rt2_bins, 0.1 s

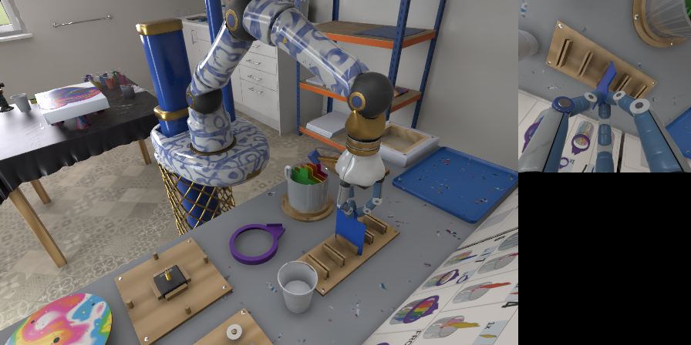R 617 14 127, 0 0 -100, 5 100 0, 4, tips 0 -12 147, 7 4 147, -9 5 147. Camera 887 -426 570, -66 49 -56, 63 77 -7

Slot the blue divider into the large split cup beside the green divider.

0 128 128 139 128 128 128 238 128 136 122 118 122 119 138 122 119
